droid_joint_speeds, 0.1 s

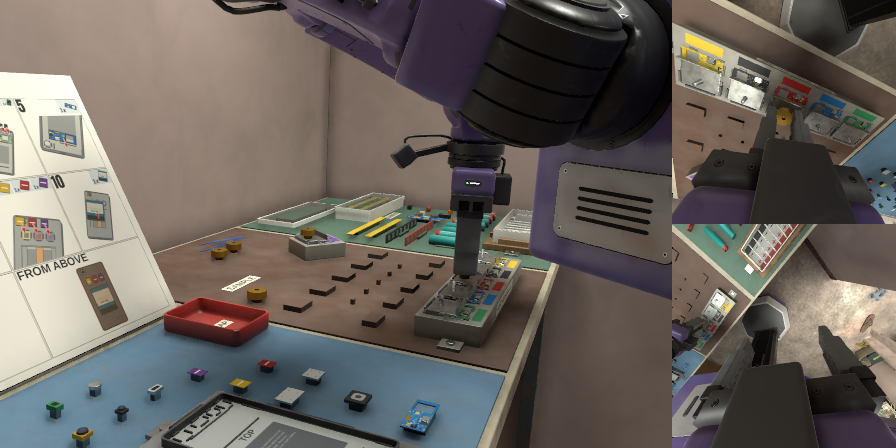R joints 151 68 69 122 1 -139 110, 338 -257 308, 0 0 -100, 0 -100 0, 94. L joints 117 32 64 135 -58 -79 -14, 309 67 50, 0 0 -100, -74 67 0, 23. Torso joints 687. Base. Camera -241 587 252, 84 -50 -21, -50 -86 3

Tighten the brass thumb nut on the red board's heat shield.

[-0.01, 0.01, 0.00, 0.01, -0.02, 0.01, -0.01, 0.00, -0.34, 0.11, 0.25, -0.01, -0.06, -0.32, -1.89, 0.87, 0.005, 0.000, 0.000, 0.00]
